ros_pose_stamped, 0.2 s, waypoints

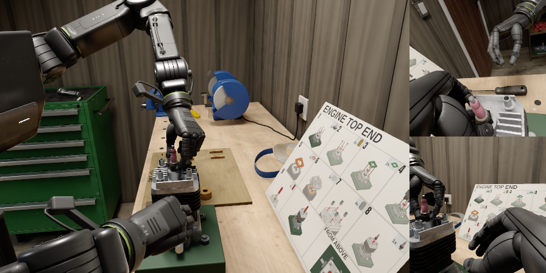R 481 -100 175, -18 76 -63, 79 49 36, 11, tips 13 27 105, 18 51 105, 3 51 105, -10 52 102, -23 53 92. L 461 45 199, -20 -27 -94, -77 64 -2, 8, tips 14 -24 104, 13 -53 105, 5 -37 56, -8 -34 50, -18 -33 45. Base. Camera 625 -479 462, -18 92 -35, 98 18 -4
right_pose: {position: {x: 0.4810, y: -0.0996, z: 0.1751}, orientation: {x: -0.373, y: -0.821, z: -0.342, w: 0.265}}
right_gripper: {position: 0.0108}
right_thumb: {thumb_x: 0.0127, thumb_y: 0.0274, thumb_z: 0.1045}
right_index: {index_x: 0.0176, index_y: 0.0509, index_z: 0.1054}
right_middle: {middle_x: 0.0034, middle_y: 0.0508, middle_z: 0.1052}
right_ring: {ring_x: -0.0104, ring_y: 0.0515, ring_z: 0.1024}
right_little: {little_x: -0.0232, little_y: 0.0531, little_z: 0.0916}
left_pose: {position: {x: 0.4607, y: 0.0449, z: 0.1989}, orientation: {x: 0.416, y: -0.893, z: 0.081, w: 0.151}}
left_gripper: {position: 0.0079}
left_thumb: {thumb_x: 0.0136, thumb_y: -0.0243, thumb_z: 0.1039}
left_index: {index_x: 0.0132, index_y: -0.0528, index_z: 0.1046}
left_middle: {middle_x: 0.0053, middle_y: -0.0370, middle_z: 0.0559}
left_ring: {ring_x: -0.0078, ring_y: -0.0335, ring_z: 0.0497}
left_little: {little_x: -0.0177, little_y: -0.0334, little_z: 0.0454}
base: {forward: 0.0000, left: 0.0000, turn_left: 0.000}

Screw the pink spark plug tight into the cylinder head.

right_pose: {position: {x: 0.4814, y: -0.0984, z: 0.1750}, orientation: {x: -0.376, y: -0.819, z: -0.341, w: 0.266}}
right_index: {index_x: 0.0176, index_y: 0.0515, index_z: 0.1058}
right_middle: {middle_x: 0.0034, middle_y: 0.0509, middle_z: 0.1052}
right_ring: {ring_x: -0.0105, ring_y: 0.0514, ring_z: 0.1024}
right_little: {little_x: -0.0231, little_y: 0.0535, little_z: 0.0916}
left_pose: {position: {x: 0.4609, y: 0.0453, z: 0.1994}, orientation: {x: 0.246, y: -0.954, z: 0.052, w: 0.164}}
left_gripper: {position: 0.0000}
left_thumb: {thumb_x: 0.0126, thumb_y: -0.0353, thumb_z: 0.1009}
left_index: {index_x: 0.0142, index_y: -0.0428, index_z: 0.1016}
left_middle: {middle_x: 0.0053, middle_y: -0.0370, middle_z: 0.0543}
left_ring: {ring_x: -0.0088, ring_y: -0.0345, ring_z: 0.0477}
left_little: {little_x: -0.0177, little_y: -0.0334, little_z: 0.0439}
base: {forward: -0.0001, left: 0.0000, turn_left: 0.000}
